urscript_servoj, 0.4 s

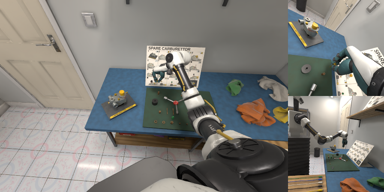R joints 32 32 84 53 -83 -34, 563 -377 160, 5 2 -100, 83 55 5, 2, tips 15 37 124, 24 53 126, 6 55 125, -10 41 61, -22 40 55. Torso joints 395. Base. Head -26 49. Camera 68 -40 694, 58 -28 -76, -43 -90 0
servoj([0.5627, 0.5576, 1.4619, 0.9221, -1.4476, -0.5869])
rq_move(249)
set_thumb([0.015, 0.037, 0.124])
set_index([0.024, 0.053, 0.126])
set_middle([0.006, 0.055, 0.125])
set_ring([-0.010, 0.041, 0.061])
set_little([-0.022, 0.040, 0.055])
set_torso([0.395])
set_base([0.000, 0.000, 0.0000])
set_head([-0.4484, 0.8511])

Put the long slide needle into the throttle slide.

servoj([0.6650, 0.3332, 1.5161, 0.8428, -1.6717, -0.7103])
rq_move(255)
set_thumb([0.016, 0.041, 0.123])
set_index([0.024, 0.050, 0.125])
set_middle([0.006, 0.054, 0.125])
set_little([-0.021, 0.040, 0.055])
set_base([0.000, 0.000, -0.0002])
set_head([-0.4463, 0.8507])
